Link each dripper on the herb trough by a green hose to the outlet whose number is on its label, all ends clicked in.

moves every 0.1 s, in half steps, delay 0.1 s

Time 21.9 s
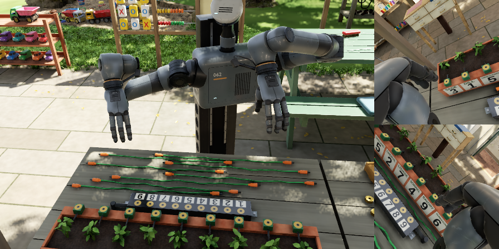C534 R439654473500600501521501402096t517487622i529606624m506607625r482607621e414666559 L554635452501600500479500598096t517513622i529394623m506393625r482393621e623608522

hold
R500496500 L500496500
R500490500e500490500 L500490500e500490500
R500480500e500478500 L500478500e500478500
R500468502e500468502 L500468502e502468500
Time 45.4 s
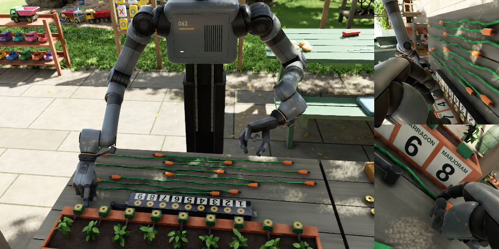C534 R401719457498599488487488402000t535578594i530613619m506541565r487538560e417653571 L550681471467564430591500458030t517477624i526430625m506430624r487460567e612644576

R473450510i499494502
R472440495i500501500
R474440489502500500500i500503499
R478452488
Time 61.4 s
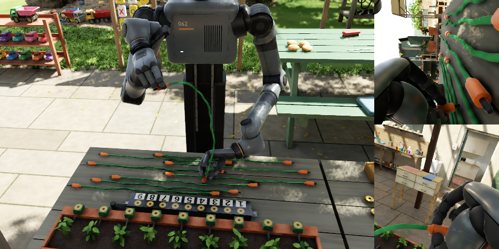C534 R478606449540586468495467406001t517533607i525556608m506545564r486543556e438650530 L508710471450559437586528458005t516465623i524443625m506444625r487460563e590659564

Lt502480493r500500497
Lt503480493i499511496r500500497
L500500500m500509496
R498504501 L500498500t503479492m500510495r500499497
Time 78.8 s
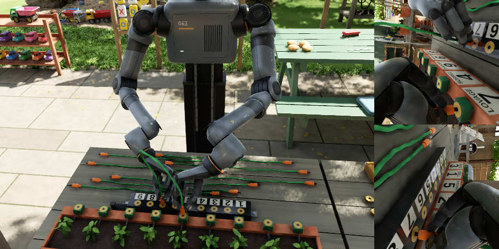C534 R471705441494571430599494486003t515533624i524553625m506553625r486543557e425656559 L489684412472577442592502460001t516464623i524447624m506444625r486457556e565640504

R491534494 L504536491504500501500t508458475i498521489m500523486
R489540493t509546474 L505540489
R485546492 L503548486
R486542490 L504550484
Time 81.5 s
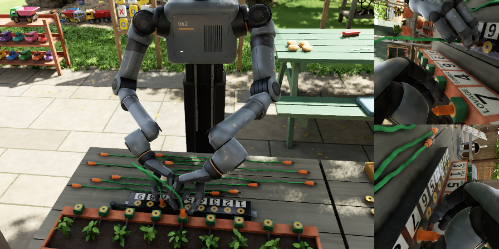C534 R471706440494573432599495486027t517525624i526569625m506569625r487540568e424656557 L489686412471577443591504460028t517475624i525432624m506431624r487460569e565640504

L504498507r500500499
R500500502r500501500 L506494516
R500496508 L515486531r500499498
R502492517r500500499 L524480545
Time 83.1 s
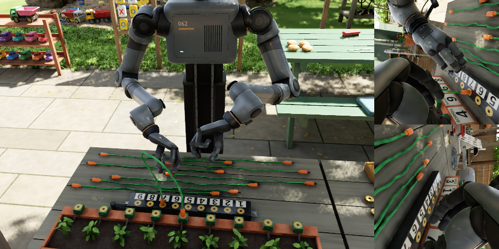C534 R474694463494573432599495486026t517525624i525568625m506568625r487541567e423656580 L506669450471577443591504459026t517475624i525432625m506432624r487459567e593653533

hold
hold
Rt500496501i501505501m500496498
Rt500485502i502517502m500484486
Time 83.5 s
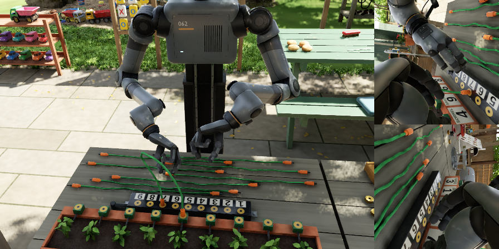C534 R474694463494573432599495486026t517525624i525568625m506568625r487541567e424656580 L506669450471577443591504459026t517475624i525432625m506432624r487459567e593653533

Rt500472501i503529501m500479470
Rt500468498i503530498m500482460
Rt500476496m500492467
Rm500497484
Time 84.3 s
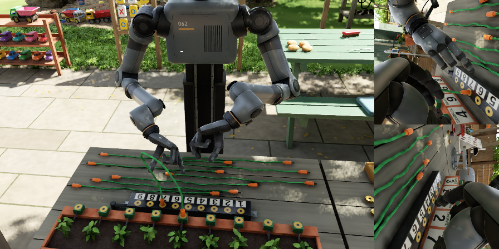C534 R474694463494573432599495486070t517487622i529605624m506544576r487541567e424656580 L506669450471577443591504459027t517475624i525432625m506432624r487459567e593653533

R428502509510532486500t500512502i499489501m500500499 L533508508498498493500
R404504511513542482500t500513501i499489499 L545510511496498493500t500501500
R394504513515548481500i499490494e527502542 L547512511496496493500
R392504513515550481500i499488488e533504535 L547514511496496493500
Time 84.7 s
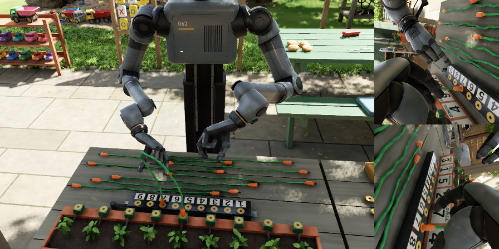C534 R457695464487579440592487462050t517501625i528591625m506544575r487541567e425656586 L514671452475577441592500461029t517476624i526430625m506430624r487459567e597652536

R390504512514550479500t500503496i499488486e531506526 L549514510496498491500
R390506512514550479500t500507490i499490490e527506515 L549512512498498491500
R388506512515550481500t500511484i499490495e526508504 L549512512498496493500
R388504510515548481500t500510487i499491499e522508493 L549512512496496493500
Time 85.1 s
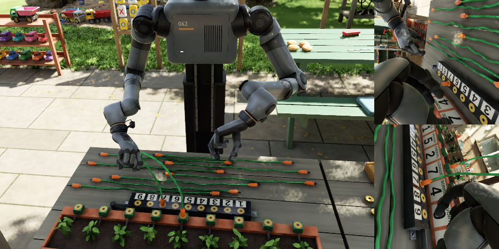C534 R434696467480587456569480430034t517509618i527575610m506544575r487541567e430656592 L524673454481577439593494463030t517476624i526430625m506430624r487459567e602651542

R390502510515548481500t500509492i499494499 L549514512496498491500
R388504510515550481500t500510498i500496500 L549514510496498491500
R388504510515550481500t500505500 L549514510498496493500
R388504510515550481500t500503500 L549514510498496493500
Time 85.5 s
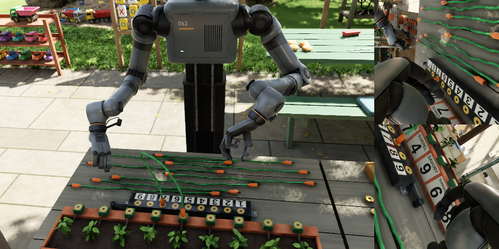C534 R410697470481594473536481409018t517521608i526567609m506544575r487541567e434658589 L535676457487576436593487465030t517476624i526430625m506430624r487459567e608648549

R390504512515550479500t500502500i500499500 L549512512496496491500
R394506513513550481500t500503500 L549512512496496491500e517490533
R401508517513548481500t500500499i500498499 L549514512496498493500e515490532
R425516521514544483500t501505498i500494498m500500498r500500498 L545512511498498493500e514490528
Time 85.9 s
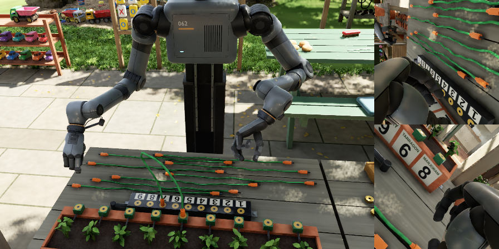C534 R387699473490599489498489401014t517524608i526566609m506544575r487541567e432659581 L545679459493575434593481468030t517476624i526430625m506430624r487459567e612646556

R447520522512540484500t500501499i500499499m500501500r500500499 L539510510498498493500
R474520520509530490500t500505499i500497499m500500499r500500498 L527508507497498495500
R492516517506518493500t499500501i500504501m500500501r500500501 L519506505
R500510510502508499500 L510502502500498498500
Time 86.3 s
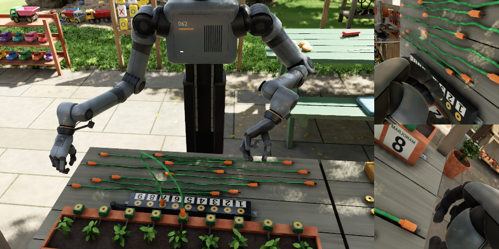C534 R377703478499600499472499404009t518528607i525563608m506544574r487541565e432660575 L553681461496573432592477470030t517476624i526430625m506430624r487459567e615643562

hold
Rt500499500
R500500498500500500500
R503502497
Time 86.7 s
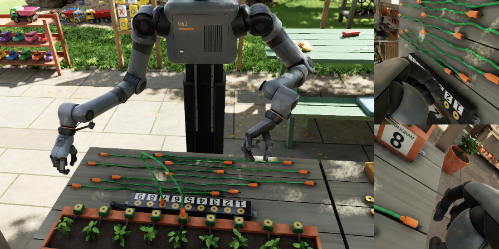C534 R377704479499600500470500405012t517527607i526566609m506544575r487541567e433660575 L553681461497574432592476470030t517476624i526430625m506430624r487459567e615643562

R510522486
R517542473
R520556468
R520558470500498498500
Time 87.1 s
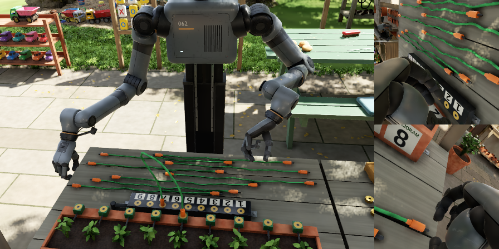C534 R380710475499600500470500405012t517527607i526566609m506544575r487541567e434660573 L553681461497574432592476470030t517476624i526430625m506430624r487459567e615643562

R513550481
R506540491500500500500
R503528497
R500518500
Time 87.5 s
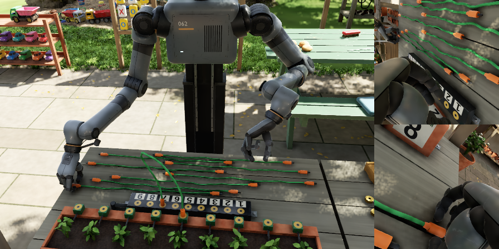C534 R382720471500600500470500405012t517527607i526566609m506544575r487541567e435661568 L553681461497574432592476470030t517476624i526430625m506430624r487459567e615643562

R500508500
R500506502
Rt500500501i500500501
Rt500502501i500498501
Rt500504501i499496501
Ri499495500
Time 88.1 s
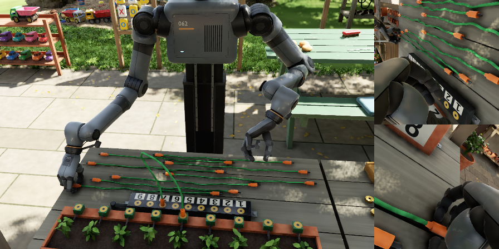C534 R382721471500600500470500405012t517527607i526566609m506544575r487541567e435661568 L554681461497574432592476470030t517476624i526430625m506430624r487459567e615643562

Rt500503500i499495500
Rt500502500i499495500
Ri500495500
Rt500502500i500496500
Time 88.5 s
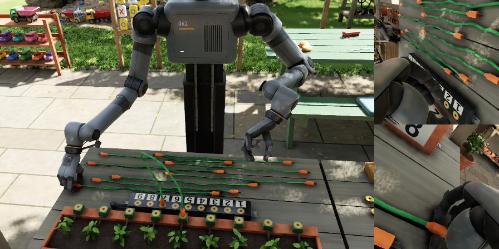C534 R382721471500600500470500405005t517531607i525560608m506544575r487541567e435661568 L554681461497574432592476470030t517476624i526430625m506430624r487459567e615643562

Rt500498500i500501500
Rt501504499i500496498m500500499r500500499
Rt501509496i499491495m500500497r500500497
Rt502513495i499488493
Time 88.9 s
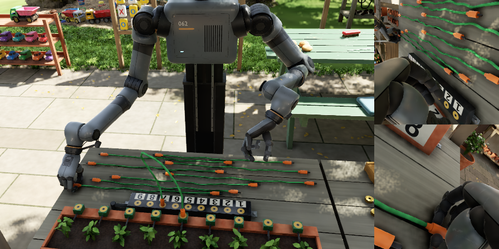C534 R382721471500600500470500405003t517531606i525558608m506544575r487541567e435661568 L554681461497574432592476470030t517476624i526430625m506430624r487459567e615643562

Rm500500497r500500497
Rt503513495i499488494m500500497r500500497
Rm500500497r500500497
Rt503513495m500500497r500500497
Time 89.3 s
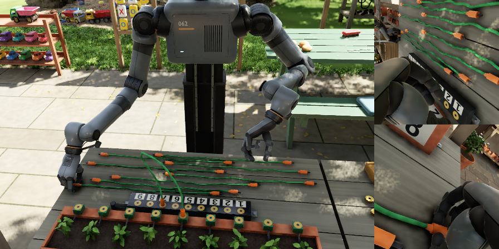C534 R382721471500600500470500405000t516533606i525556607m506544571r487541563e435661568 L554681461497574432592476470030t517476624i526430625m506430624r487459567e615643562

Rm500500497r500500497
hold
R500502502m500500497r500501497
R501486502
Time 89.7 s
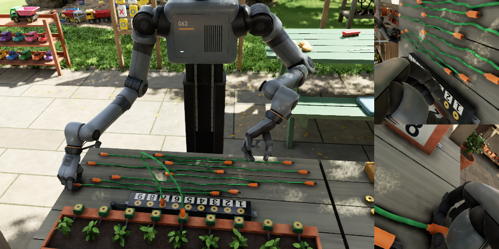C534 R382721471500600500470500405000t516533606i525556607m506544567r487541559e435661568 L554681461497574432592476470030t517476624i526430625m506430624r487459567e615643562

R504464499e507502504
R516444494498498500500i499488493m500501498r500501499e509502504
R531432489497496497500e496498516
R551422484493496494500e490498522
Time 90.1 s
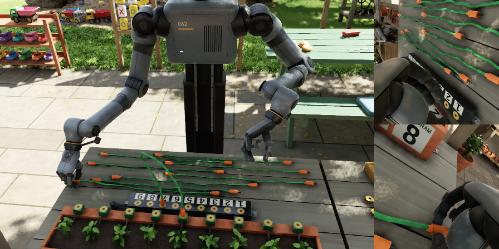C534 R384714471500600499471499404000t516533606i525556608m506544565r487542557e436661569 L553681461497574432592476470030t517476624i526430625m506430624r487459567e615643562

R565414477492494492500
R575412473492492492500 L500500500
R579410470492492492500e502500499
R581410471492494490500e490496500
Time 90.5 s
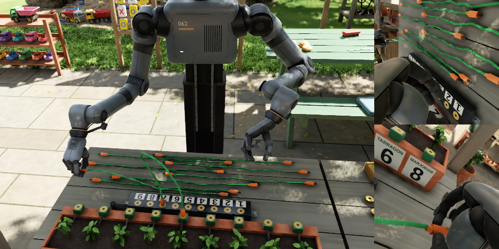C534 R397697466505600494475495403000t515533606i525556608m506545563r486543556e437661572 L553681461497574432592476470030t517476624i526430625m506430624r487459567e615643562

R581410471490492489500e494498490
R579410470490492491500
R579410472490492491500
R578408474492492490500
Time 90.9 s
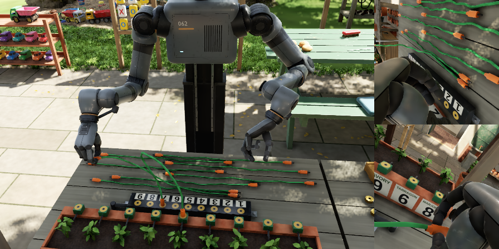C534 R414677460512599487479490403000t515533606i525555608m506545563r486543556e437661570 L553681461497574432592476470030t517476624i526430625m506430624r487459567e615643562

R578408476492492490500e485494468
R579406478490492491500e479492468
R576406484490492491500 L496500501
R578404486490492489500t505513494 L488502505
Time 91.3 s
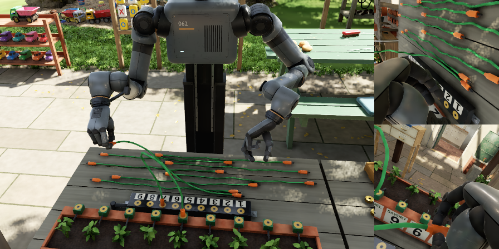C534 R432657454518597482484485403000t515533606i525555608m506545563r486543556e435660563 L554681461497574432592476470030t517476624i526430625m506430624r487459567e615643562

R578404486490492489500 L480506507
R578404486490492491500 L469512511
R575404488492494492500 L457514514
R573404487492494492500e498478434 L451514517
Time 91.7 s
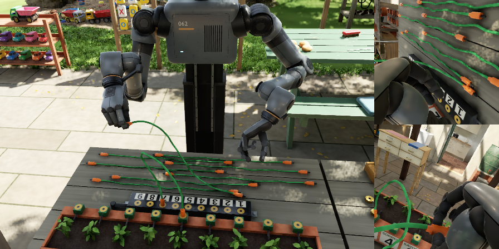C534 R449637451526594476488478403000t516533606i525555608m506545563r486543556e437659551 L549682462497574433592476470030t517476624i526430625m506430624r487459567e614645562

R571408487490492489500e487470437 L451514517
R563418489490492489500e495472443 L451514517
R554430489490492491500e512478450 L453514517
R546444491492492492500 L455514516
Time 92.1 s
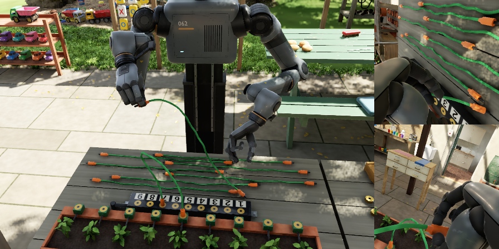C534 R464617448533590471491473404000t516533606i525555608m506545563r486543556e437653537 L539686466497574432592476470030t517476624i526430625m506430624r487459567e609648562

R535456492492494492500 L461512515
R522470493493496494500e500490484 L470508511
R513482497e490492491 L480506507
R504492499499498498500e490496498
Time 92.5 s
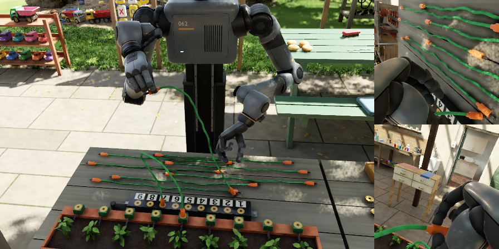C534 R472607446539586468494468406000t516533606i525555608m506545563r486543556e439650530 L531688469497574432593476470030t517476624i526430625m506430624r487459567e605652562

L498500501
hold
hold
hold
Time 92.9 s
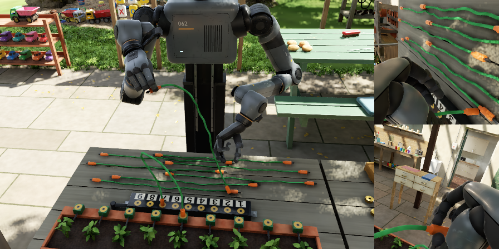C534 R473606446540586468495467406000t516533606i525555608m506545563r486543556e438649530 L529688469497574432592476470030t517476624i526430625m506430624r487459567e604652562

L500500500
hold
Rt506514494
L497518503494500499500
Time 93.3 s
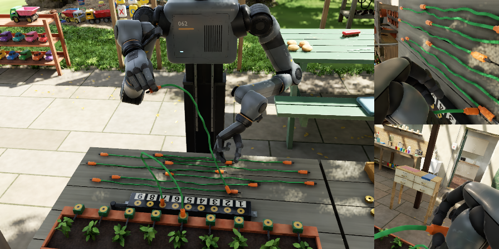C534 R473606446540586468495467406000t516533606i525555608m506545563r486543556e438649530 L529689469497574432592476470030t517476624i526430625m506430624r487459567e604652562

L490542506486500497500e483510529
L487558503481502493500e475512535
L488560497477502492500e474512531
L491556487479500495500
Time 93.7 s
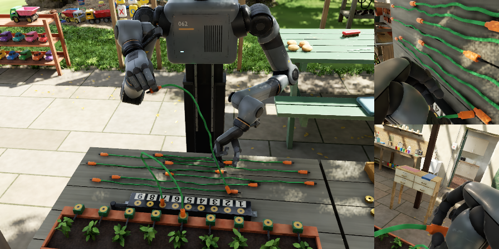C534 R473606446540586468495467406001t516533607i525556608m506545563r486543556e438649530 L528696469499568427592472472030t517476624i526430625m506430624r487459567e601654567

L496550476481500495500
L499540469484500496500
L500528467490500498500
L498516473494500499500
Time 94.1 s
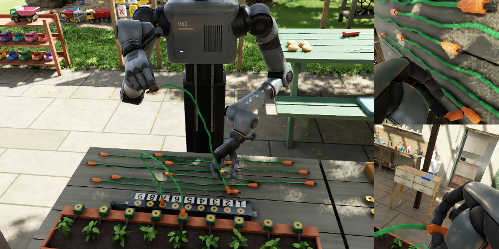C534 R473606446540586468495467406001t516533607i525556608m506545563r486543556e438649530 L527706465501557418590465476030t517476624i526430625m506430624r487459567e596656568

L498510481
hold
hold
hold
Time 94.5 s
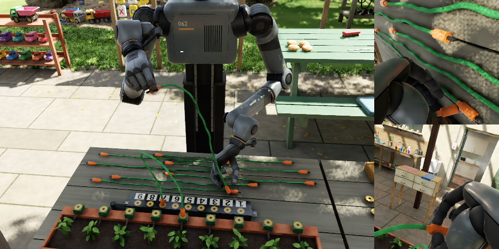C534 R473606446540586468495467406001t516533607i525556608m506545563r486543556e438649530 L527709460501555416590463477030t517476624i526430625m506430624r487459567e595657565

L500500500
hold
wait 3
L500504490502500499500
L498506481505500497500t500497500i500503500m500502500
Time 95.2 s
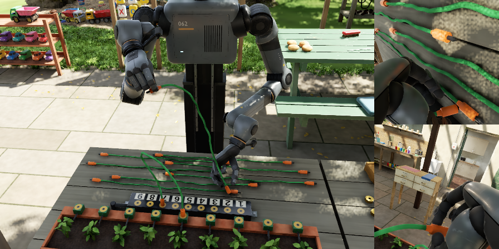C534 R473606446540586468495467406001t516533607i525556608m506545563r486543556e438649530 L527709460501555416590463477030t517476624i526430625m506430624r487459567e595657565

L498506481505500497500t500495500i500505500m500504500
L499506487504500499500t500495500i500505500m500504500
Lt500496500i499505500m500504500
Lt500496500i499505500m500505500
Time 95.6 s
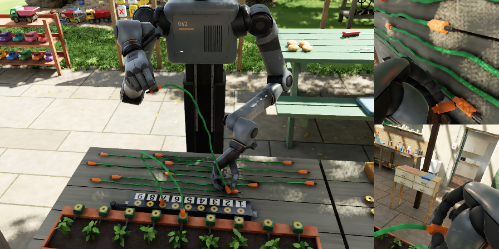C534 R473606446540586468495467406001t516533607i525556608m506545563r486543556e438649530 L526710457502558418590463476021t517472624i525435625m506434624r487459567e594657560

Lt500496500i499505500
L500500500t500496500i499506500m500505500
Lt500496500i499506500m500505500
Lt500501500i500501500m500505500
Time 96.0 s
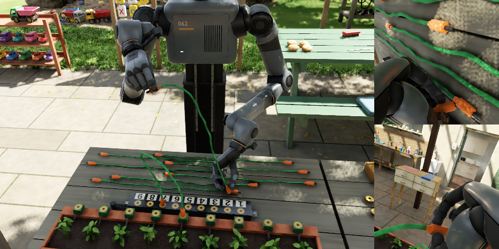C534 R473606446540586468495467406001t516533607i525556608m506545563r486543556e438649530 L527710457502558418590463476012t517468624i525441625m506439624r487459567e594657560

Lt500501500i500500499m500505500
Lm500505500
Lm500505500
Lt501494498i500503499m500501499
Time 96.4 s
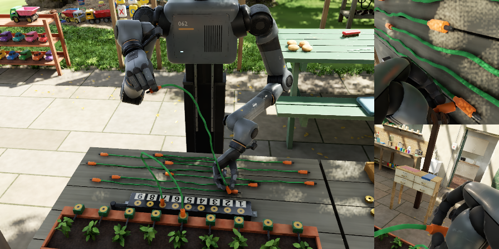C534 R473606446540586468495467406001t516533607i525556608m506545563r486543556e438649530 L526710457502558418590463476010t517469624i525441625m506445625r487459567e594657560

Lt501485496i499507498m500504497r500500498
Lt502480494i499510497m500506496r500500497
Lt502482494r500500497
Lt502482494m500507497r500500497
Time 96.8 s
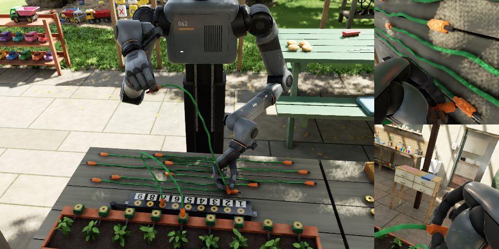C534 R473606446540586468495467406001t516533607i525556608m506545563r486543556e438649530 L526710457502558418590463476005t516466623i525442625m506446624r487459564e594657560

Lr500500497
Li499510496r500500497
Lm500508496r500500497
hold
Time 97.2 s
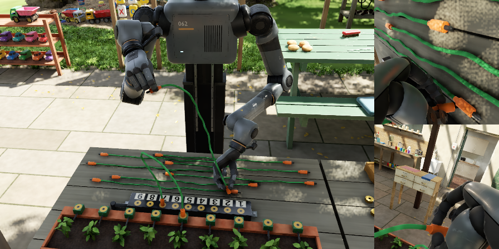C534 R473606446540586468495467406001t516533607i525556608m506545563r486543556e438649530 L526710457502558418590463476005t516465623i525442625m506446624r487459561e594657560

Lr500499497
R494520507500500498500 L500490500
R482560514503500495500 L500472500498500500500e499500506
R470592523508500494500 L499452498496500499500r500499499
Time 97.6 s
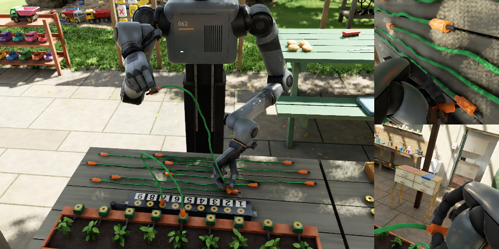C534 R472609447541585468494467406001t516533607i525556608m506545563r486543556e438650531 L527709456502557418590463476005t516465623i525442624m506446624r487458558e594657560

R464608528508500492500 L498434493496500499500
R464614530509500490500 L498416485496498501500
R464618528509502490500 L497402477496498501500e504498476
R466618529508502492500e502518601 L497394472e500498467
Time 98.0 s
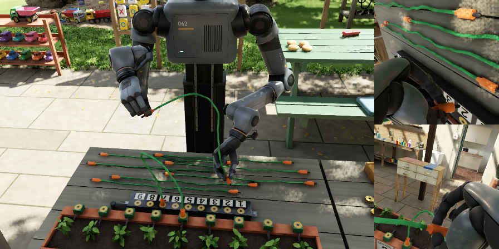C534 R465633453547584473492474404001t517533607i525556608m506545563r486543556e438659552 L526693454502555416590462478005t516465623i525442624m506446624r486458557e596657559

R466616529508500492500e489506596 L492390473496500499500
R471616528508500492500e482498588 L483390475496498501500
R479616528509500490500 L473392477496498501500
R495618528509500490500 L464394479496498501500
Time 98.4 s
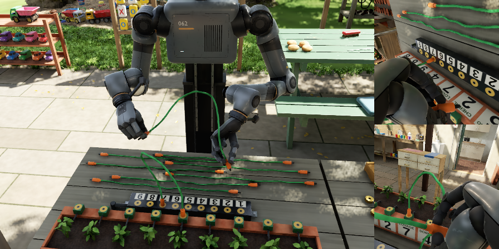C534 R458658459552583478490480402001t517533607i525556608m506545563r486543556e437661573 L524670449503553415590462480005t516465623i525442624m506446624r486458557e595656551

R512618526508502492500 L455396483496500499500
R522620526508502492500 L448398485496500499500e453496423
R527618525508500492500e510496535 L444398486496498501500
R527616525509500490500e489494526 L445402489496498501500i499510497
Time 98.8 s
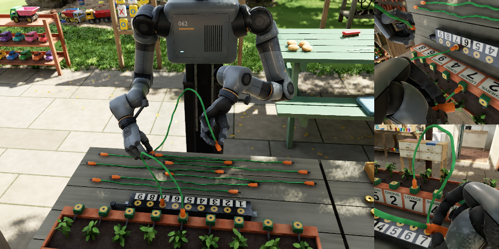C534 R461683465558580483488487402001t517533607i525556608m506545563r486543556e441661585 L514648445503550413590461481005t516465623i525442624m506446624r486458557e588655535

R523612522509500490500e492496517 L449410490
R520604519508502492500 L459430490498500501500t503480493i499512496m500509496
R516588512508502492500 L473452493498500501500t503477491i499513495m500510495
R510570509508500492500 L486472497t504474489i499514494m500511494
